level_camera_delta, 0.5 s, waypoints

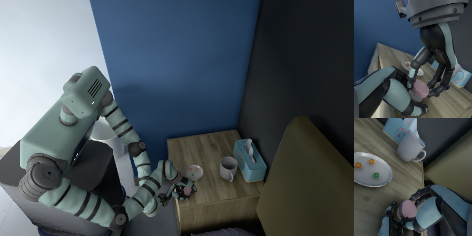R 20 1036 645, 1 100 1, 98 0 -18, 31, tips 12 17 104, 21 62 105, 4 60 104. L 16 1052 646, 96 29 -1, -1 0 -100, 33, tips 13 -8 104, 13 -71 105, 4 -37 62. Base. Camera 1546, -2 65 76, 100 3 0

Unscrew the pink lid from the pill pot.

R500507500500500501485t504538484i497478494m501483494 L501500500500500500488t500492500i500509500m501500500 B500500500
